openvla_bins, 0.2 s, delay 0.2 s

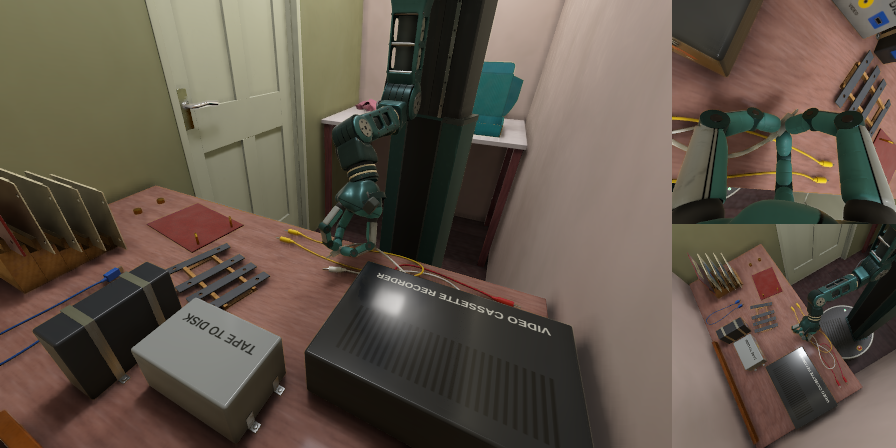R 2 59 626, -40 91 14, -85 -42 32, 9, tips 0 -14 136, 9 5 134, -13 7 136. Base. Camera 438, 1 -85 -52

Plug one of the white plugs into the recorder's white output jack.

162 126 128 125 111 123 0 128 129 128 129 129 130 128 127 128 128 128 128
